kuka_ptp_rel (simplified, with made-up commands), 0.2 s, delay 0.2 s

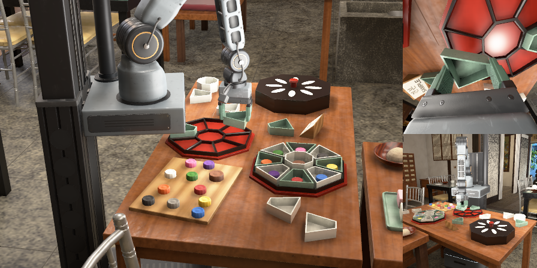R joints -20 35 136 0 8 -55, 338 101 88, 0 0 -100, -97 26 0, 73. Torso joints 545. Base. Camera 192 -1629 834, 2 91 -42, 100 -3 -2

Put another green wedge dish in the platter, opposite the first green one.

PTP_REL {A1 0.19, A2 0.23, A3 -0.11, A4 0.04, A5 -0.12, A6 -0.23}
GRIP(66.6)
